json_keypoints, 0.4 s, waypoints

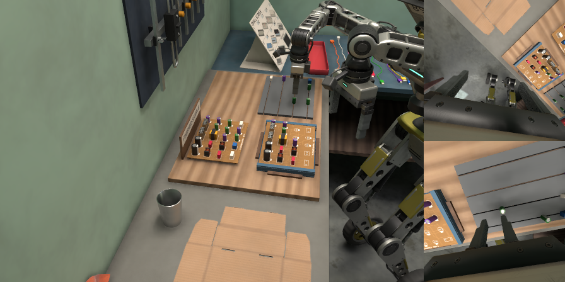R 334 -330 107, 0 1 -100, -52 -85 -1, 29. L 490 191 326, 0 0 -100, 0 -100 0, 110. Base. Camera 1054 882 905, -23 -76 -60, -95 32 -3
{"right": {"points": [333.5, -330.8, 227.5, 347.0, -309.0, 107.7, 321.2, -351.1, 107.3]}, "left": {"points": [489.8, 191.1, 446.3, 489.9, 126.0, 326.4, 489.7, 256.0, 326.2]}, "base": [0.0, 0.0, 0.000]}

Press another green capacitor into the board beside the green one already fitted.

{"right": {"points": [324.2, -350.2, 192.5, 336.8, -329.2, 72.5, 311.0, -371.4, 72.6]}, "left": {"points": [490.4, 191.1, 445.7, 490.5, 126.1, 325.8, 490.3, 256.1, 325.7]}}
